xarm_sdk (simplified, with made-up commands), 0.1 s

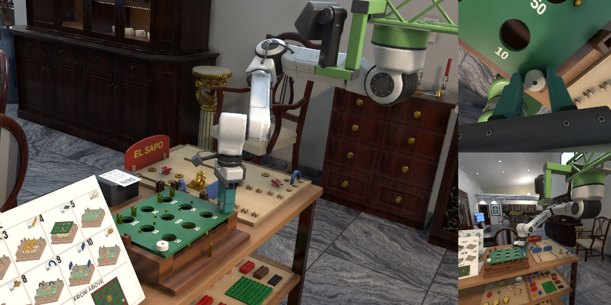R 642 289 102, 0 0 -100, 80 -61 0, 35. Base. Camera -3 1368 720, 48 -80 -35, -84 -54 8
arm.set_servo_cartesian([641.6, 289.3, 102.3, 179.9, 0.0, 52.7])
arm.set_gripper_position(318)
base.move(0.0, 0.0, 0.0)

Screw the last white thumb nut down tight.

arm.set_servo_cartesian([641.9, 289.4, 101.9, 179.9, 0.1, 52.7])
arm.set_gripper_position(174)
